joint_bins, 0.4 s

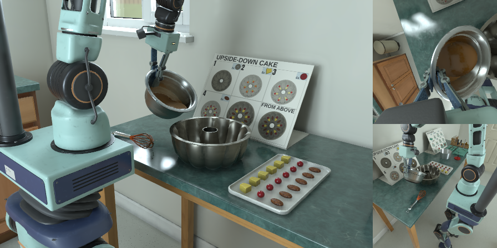R joints 8 9 22 115 15 54 2, 418 156 210, 0 27 -96, 3 -96 -27, 10. Torso joints 380. Base. Camera -386 -697 473, 71 62 -34, 66 -75 0

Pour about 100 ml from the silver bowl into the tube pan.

139 125 124 130 143 133 105 0 128 128 128 128
